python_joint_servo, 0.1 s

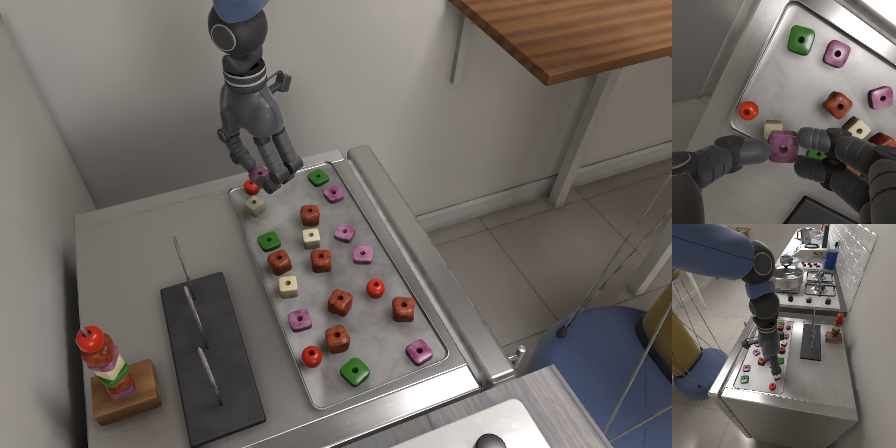R joints 102 34 -124 81 -65 14 17, 893 -307 942, 0 0 -100, -51 86 0, 23, tips 0 -24 159, 15 21 161, -15 21 160. Torso joints 776. Camera 971 361 1548, -20 -64 -74, -95 31 -1
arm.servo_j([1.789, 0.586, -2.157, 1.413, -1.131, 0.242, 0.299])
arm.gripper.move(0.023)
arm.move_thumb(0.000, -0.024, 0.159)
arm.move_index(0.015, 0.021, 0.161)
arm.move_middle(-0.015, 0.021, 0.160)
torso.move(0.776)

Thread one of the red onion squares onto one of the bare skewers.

arm.servo_j([1.813, 0.501, -2.173, 1.336, -1.146, 0.306, 0.066])
arm.gripper.move(0.008)
arm.move_thumb(0.000, -0.022, 0.157)
arm.move_index(0.015, 0.018, 0.159)
arm.move_middle(-0.015, 0.019, 0.159)
